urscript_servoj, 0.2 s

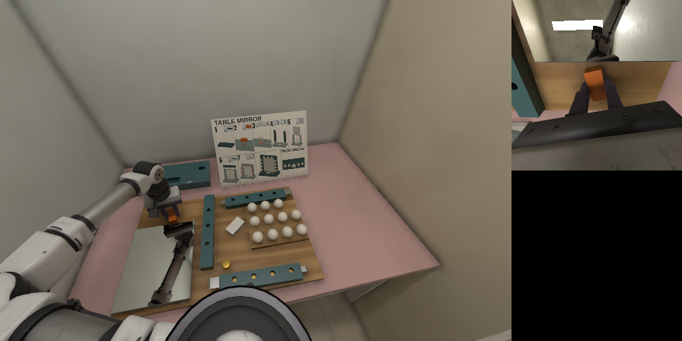R joints -75 88 101 100 93 80 143, 702 215 41, -1 0 -100, -19 98 0, 27. Torso joints 668. Base. Head -12 44. Camera 250 -17 663, 70 -14 -70, -20 -98 0
servoj([-1.3019, 1.5421, 1.7603, 1.7429, 1.6292, 1.3943, 2.5015])
rq_move(191)
set_torso([0.668])
set_base([0.000, 0.000, 0.0000])
set_head([-0.2041, 0.7763])

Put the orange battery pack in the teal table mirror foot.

servoj([-1.3020, 1.5420, 1.7601, 1.7426, 1.6287, 1.3942, 2.5025])
rq_move(255)
